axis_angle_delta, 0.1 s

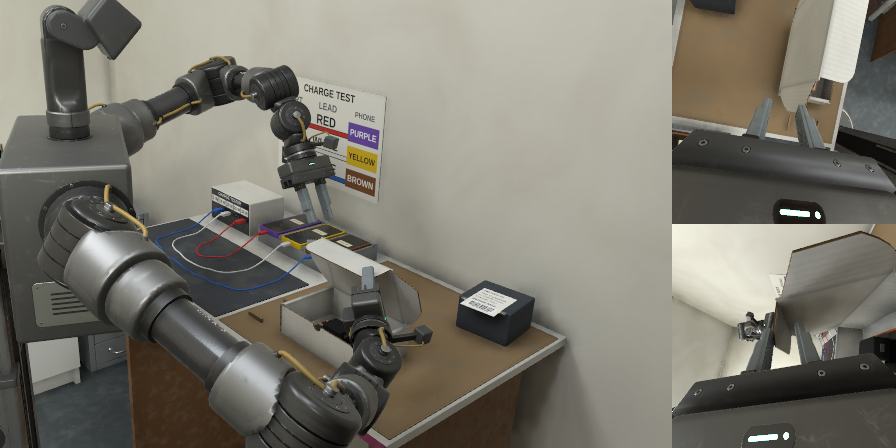R 532 -138 175, 34 91 24, 32 13 -94, 30. L 519 113 211, 20 -46 -86, -92 -39 -1, 34. Base. Camera 86 -1129 690, 33 88 -35, 94 -34 5

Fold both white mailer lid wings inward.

right position: -0.8 -2.8 -0.6; rotation: -0.79 -0.59 0.15 3.4; gripper: 3.0
left position: 0.0 -0.1 0.0; rotation: 0.97 -0.20 0.10 0.1
base: 0.0 0.0 0.0
